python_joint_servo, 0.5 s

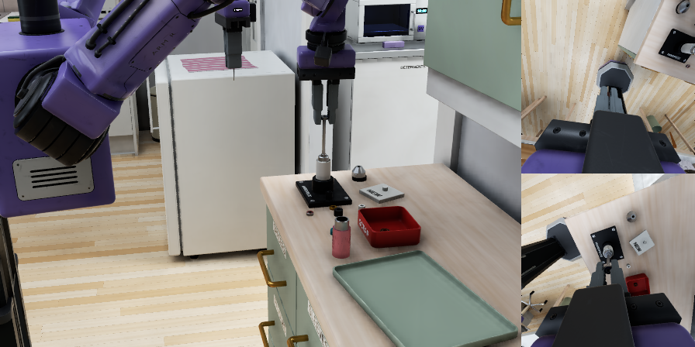R joints 139 18 48 92 -17 -81 -4, 508 -71 154, 3 7 -100, 97 -26 1, 14. L joints 152 41 53 114 -15 -101 87, 402 157 217, 0 0 -100, 0 -100 0, 5. Torso joints 776. Base. Camera 90 -1077 467, 26 89 -36, 96 -29 -2
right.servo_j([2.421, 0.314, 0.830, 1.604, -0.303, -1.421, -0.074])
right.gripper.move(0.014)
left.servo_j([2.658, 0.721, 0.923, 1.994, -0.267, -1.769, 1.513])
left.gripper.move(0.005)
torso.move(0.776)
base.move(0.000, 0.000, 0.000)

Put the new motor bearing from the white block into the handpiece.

right.servo_j([2.168, 0.398, 1.106, 1.516, -0.418, -1.709, -1.051])
right.gripper.move(0.000)
left.servo_j([2.656, 0.719, 0.923, 1.987, -0.265, -1.771, 1.510])
left.gripper.move(0.000)
torso.move(0.775)
